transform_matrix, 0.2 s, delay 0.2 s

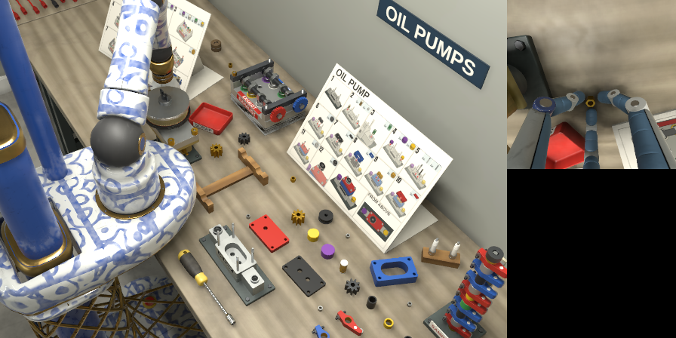R 333 360 15, 0 -1 -100, 60 80 0, 24, tips 0 -20 147, 17 10 146, -18 10 147. Base. Camera -187 -869 1236, 38 55 -74, 83 -56 1
matrix: -0.799 0.601 0.003 0.333 0.601 0.799 -0.006 0.360 -0.005 -0.003 -1.000 0.015; gripper: 0.024; thumb: 0.000 -0.020 0.147; index: 0.017 0.010 0.146; middle: -0.018 0.010 0.147
base: 0.000 0.000 0.000

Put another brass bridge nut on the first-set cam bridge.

matrix: -0.799 0.601 0.001 0.333 0.601 0.799 -0.007 0.360 -0.005 -0.004 -1.000 0.014; gripper: 0.010; thumb: 0.000 -0.012 0.147; index: 0.011 0.006 0.146; middle: -0.011 0.006 0.147
